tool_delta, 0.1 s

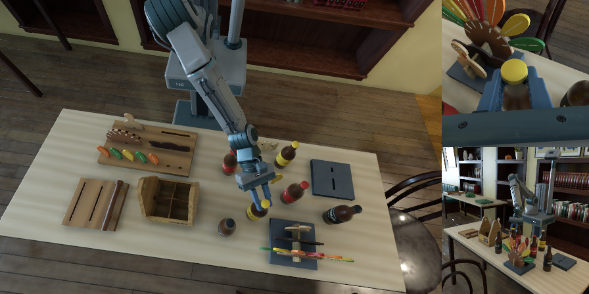R 182 677 145, 35 55 -76, -91 0 -42, 26. Base. Camera 887, 6 89 45, 100 -7 0

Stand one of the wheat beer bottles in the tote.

R539521461493500504474 B500500500
